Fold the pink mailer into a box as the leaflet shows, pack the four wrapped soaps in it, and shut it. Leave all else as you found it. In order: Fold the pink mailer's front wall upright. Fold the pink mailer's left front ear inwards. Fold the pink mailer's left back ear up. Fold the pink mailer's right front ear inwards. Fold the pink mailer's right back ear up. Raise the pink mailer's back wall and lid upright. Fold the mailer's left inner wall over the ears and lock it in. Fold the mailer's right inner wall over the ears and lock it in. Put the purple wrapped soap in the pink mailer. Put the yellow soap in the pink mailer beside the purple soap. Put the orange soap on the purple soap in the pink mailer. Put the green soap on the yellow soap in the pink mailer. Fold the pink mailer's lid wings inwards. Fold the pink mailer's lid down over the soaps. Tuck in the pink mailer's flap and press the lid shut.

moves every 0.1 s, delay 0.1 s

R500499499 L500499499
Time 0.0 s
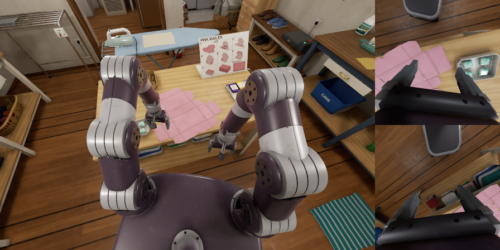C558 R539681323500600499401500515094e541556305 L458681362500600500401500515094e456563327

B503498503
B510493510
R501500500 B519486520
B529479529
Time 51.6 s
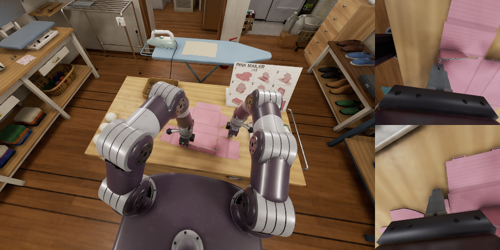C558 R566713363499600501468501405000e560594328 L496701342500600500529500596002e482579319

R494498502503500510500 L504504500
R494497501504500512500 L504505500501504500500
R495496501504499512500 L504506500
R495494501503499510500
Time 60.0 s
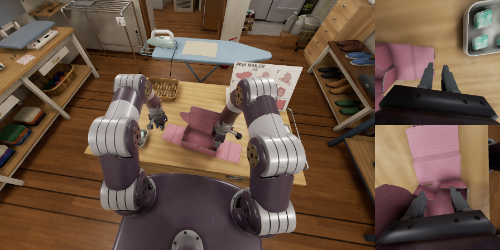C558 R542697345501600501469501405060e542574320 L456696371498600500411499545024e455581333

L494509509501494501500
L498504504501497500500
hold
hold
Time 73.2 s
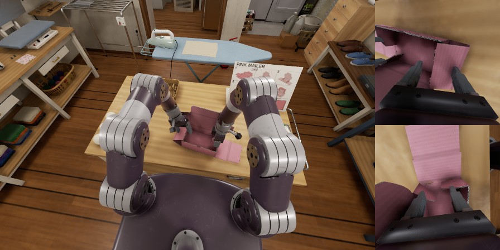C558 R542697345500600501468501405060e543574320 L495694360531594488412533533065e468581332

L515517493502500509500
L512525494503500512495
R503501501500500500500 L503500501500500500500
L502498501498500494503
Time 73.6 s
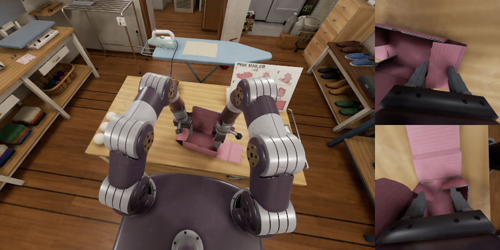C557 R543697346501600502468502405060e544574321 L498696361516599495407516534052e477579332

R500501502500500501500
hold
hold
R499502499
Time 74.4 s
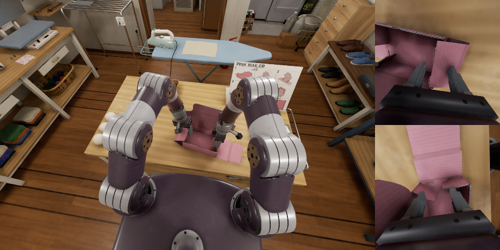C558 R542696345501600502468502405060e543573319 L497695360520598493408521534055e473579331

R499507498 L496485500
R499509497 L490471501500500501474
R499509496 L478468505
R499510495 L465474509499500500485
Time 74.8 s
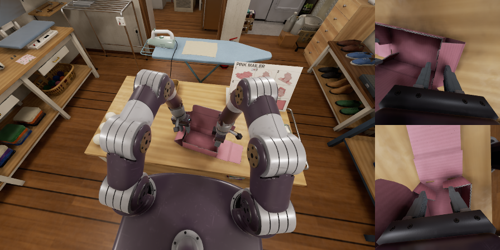C558 R542697345501600503467503405054e542573319 L495691361520598494408521534033e471574329

L457484513498501497500
L454494515497501494495
L454505515497500492500
L458514514497500491500
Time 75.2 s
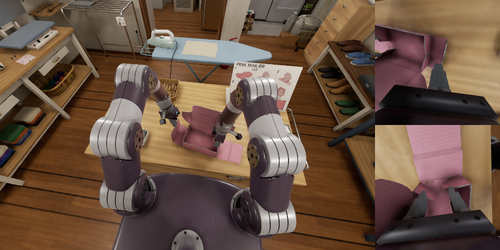C558 R542697345501600503468503405054e543573320 L478681366524597491410526534000e459571330

L466525511497500491500
L475533509498500493500
L487534504499499495500
L497531501499499497500
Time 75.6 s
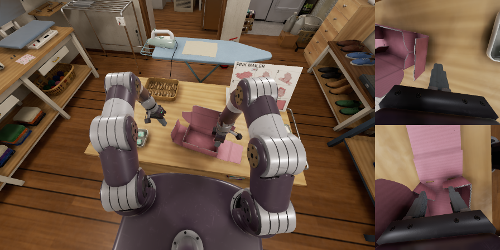C558 R542697345501600503468503405054e543573319 L464691371536592486414539533000e446584337

L501521499
L501510499
hold
hold
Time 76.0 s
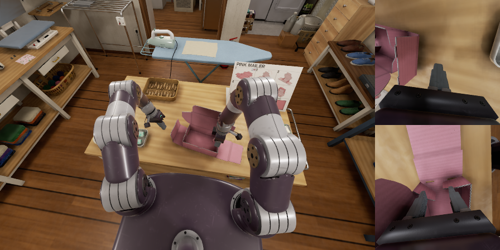C558 R542697345501600503468503405054e543573319 L463701372539591485415542531000e444593339

L501500500
hold
L502500499
L509505497501500502500
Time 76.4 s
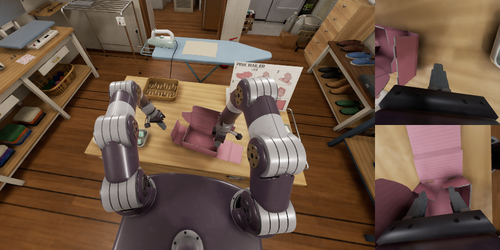C558 R542697345501600503468503405054e543573319 L463701372539591486415542531000e444593339

L517510494502501504500
R500510496498499501500 L522513492502501505500
L523513492502500505500
L524512492
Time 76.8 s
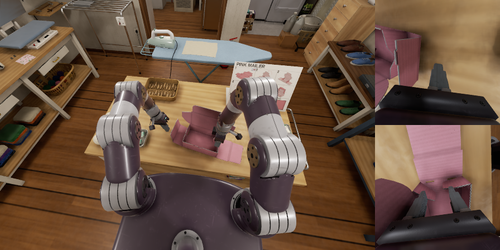C558 R542697345501600503468503405054e543573319 L469705370535593487413537533000e449593339

L524507492500500501500
L520497492
L516488494
L515484495
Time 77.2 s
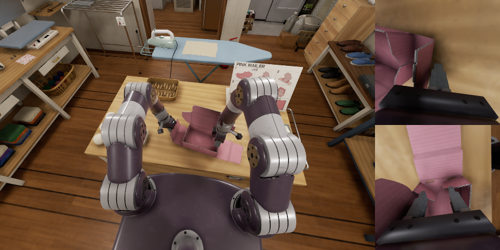C558 R542697345501600503468503405054e543573319 L477708367532594488412534533000e457593339

L518483494
L521485492499500498500
L521485492499500498510
L518486494499500497506
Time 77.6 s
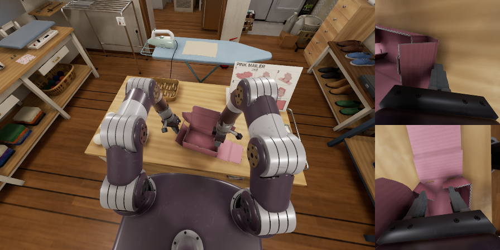C558 R542697345501600503468503405054e543574320 L485701364532594488412535533000e461587337

R500509495 L514487495499500497507
L509488497499500497500
L505490499499500498521
L503494499499500498500
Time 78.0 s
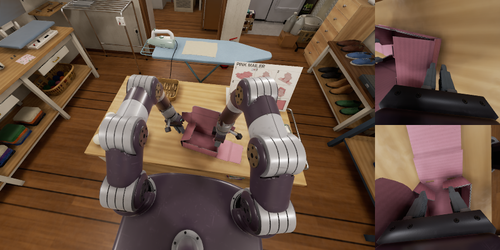C558 R542697345501600503468503405054e543573319 L490695362536592487413538533014e463583334

L502498498499500498512
L502500499500500498500
L501500499500500499500
hold
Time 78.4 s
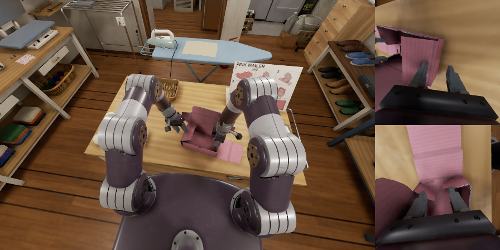C558 R542697345501600503468503405054e543573319 L491694361538591486415541532046e463582334

hold
hold
hold
L508500497499500496503
L515500495498500494508
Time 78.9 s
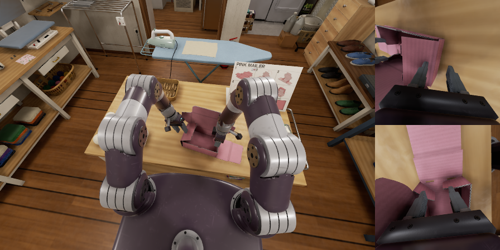C558 R542697345501600503468503405054e543573319 L491694361539591486415542532048e463582334

L518502494499500499500
L518503493502500506500
L516506493504500510500
L513508494504500513500
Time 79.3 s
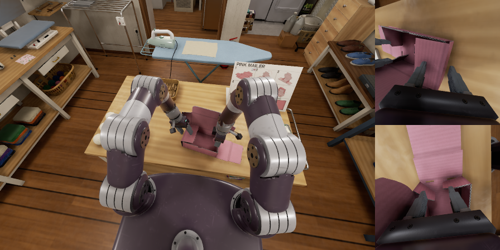C558 R542697345501600503468503405054e543573319 L499695359537592486414540532054e467583333

L507512497505500515500
L502517499506500517496
L498518500506500517500
L496517500506500517492
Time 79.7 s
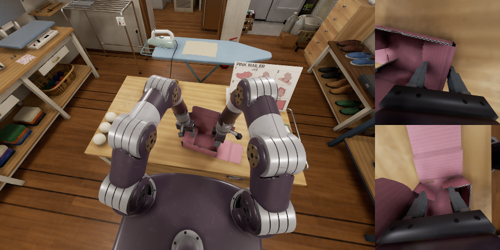C558 R542697345501600503468503405054e543573319 L501701358516598494408517534050e477583332

L494514501506500517500
L493510503506500517492
L492505504505500513500
L493502503503500507490
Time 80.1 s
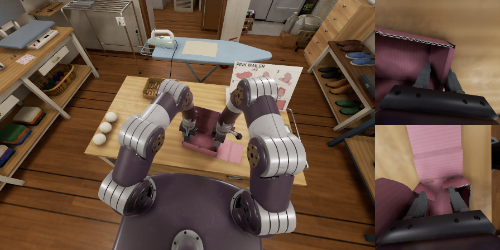C558 R542697345501600503468503405054e543573319 L498706358495600501407495535035e486586331

L493500502501500503489
L492501502501500503490
L493503502501500503490
R500510496 L496505501501499503490
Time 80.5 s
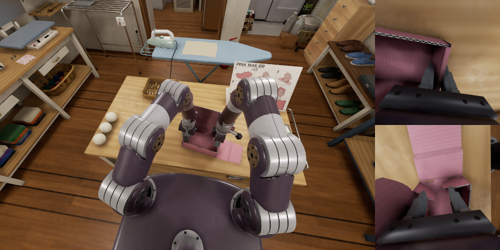C558 R542697345501600503468503405054e543573320 L496706360492600503407491535019e486586331

L497508501
R500500501500500500500 L501500500500500500500
hold
L500499501500500501493
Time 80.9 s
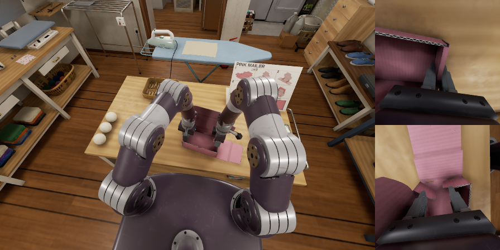C558 R542696345501600503469503405055e543573319 L496706360493600503407492535014e486586331

L499499500501500502493
hold
hold
hold
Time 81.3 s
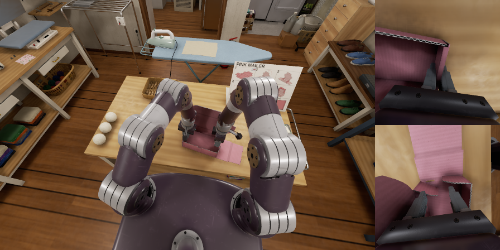C558 R542696345501600503469503405055e542573319 L496705359493600503407493536014e485586331

hold
L499500499501500502510
L499499500502500502507
L501500502505500497500
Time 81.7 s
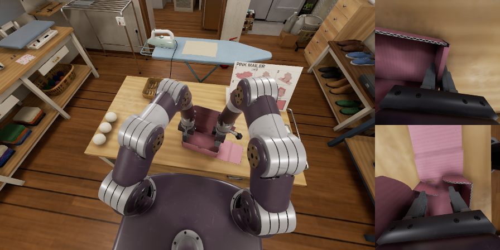C558 R542696345501600503469503405055e542573319 L496706359494600502407493536024e485586331

L503499504509499491500
L503499504512499489500
L503499505513500489500
L502499505513500491500
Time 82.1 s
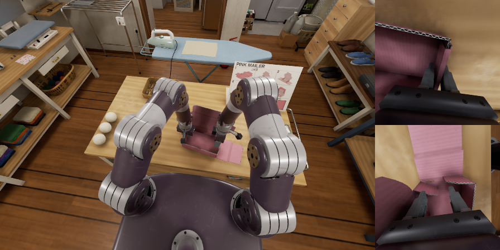C558 R542696345501600503469503405055e542573319 L497706361506599516406500535021e483584330

L501498505513499493500
L501498504514498494500
L502499504514499495500
L501499504515499497500
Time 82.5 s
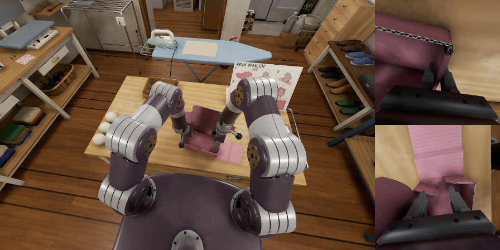C558 R542696345501600503469503405055e542573319 L498705363516592535406504534021e480585327

L500498505516499498497
L500498505516500500500
L500498504515500502497
L500499502510500502500
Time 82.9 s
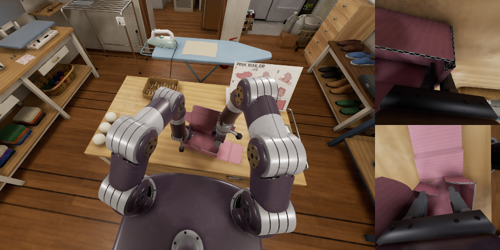C558 R542696345501600503469503405055e542573319 L499704366518582555406498534016e482588325

L499501500
L499503500
L499505500500499500497
L499507500500499500508
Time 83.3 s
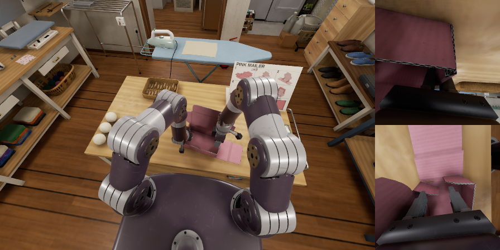C558 R542696345501600503469503405055e542573319 L498704367518579559406496534015e483591324

L499508500500499501500
L499509499
L499509499
L499510499
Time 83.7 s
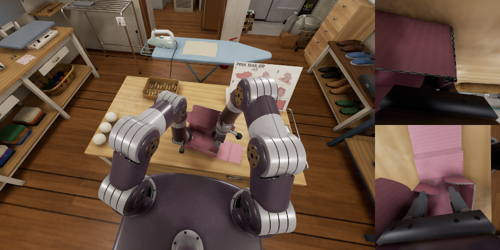C558 R542697345501600503468503405055e542573319 L499706367518578559406496534016e483592325

L499510499
L499510499
L499511499
L499511499
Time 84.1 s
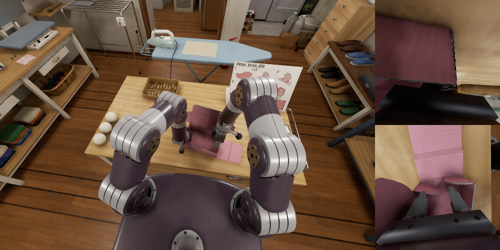C558 R542697346501600503468503405055e542573320 L499707367518579558406496534016e483593325

L499511500
hold
L499510500
hold
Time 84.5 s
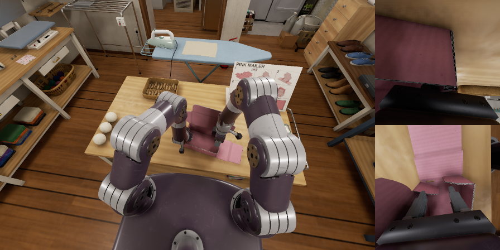C558 R542697346501600503468503405055e542573320 L499708367517580558406496534015e483593326

hold
hold
hold
hold
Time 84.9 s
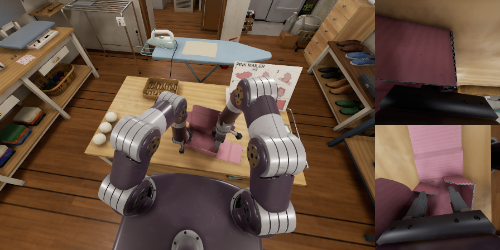C558 R542697346501600503468503405055e542573320 L498708367517580557406496534015e483593326

hold
R495487488 L499507500
R493475477499502501493 L499505500
R502476476499511502500 L499503500
